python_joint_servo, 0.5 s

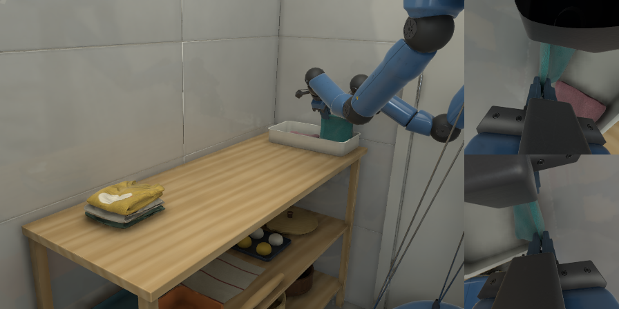R joints -28 21 97 -39 -94 -16, 615 -90 127, 56 -41 -72, 33 -69 65, 8. L joints -13 39 68 31 -81 -139, 701 -41 127, 28 -58 -76, -33 69 -65, 10. Torso joints 613. Base. Camera -658 1190 526, 82 -47 -31, -49 -87 2
right.servo_j([-0.488, 0.368, 1.688, -0.678, -1.637, -0.278])
right.gripper.move(0.008)
left.servo_j([-0.224, 0.687, 1.183, 0.537, -1.410, -2.433])
left.gripper.move(0.010)
torso.move(0.613)
base.move(0.000, 0.000, 0.000)

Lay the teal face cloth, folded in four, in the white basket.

right.servo_j([-0.545, 0.386, 1.687, -0.595, -1.722, -0.199])
right.gripper.move(0.006)
left.servo_j([-0.200, 0.654, 1.271, 0.445, -1.548, -2.414])
left.gripper.move(0.006)
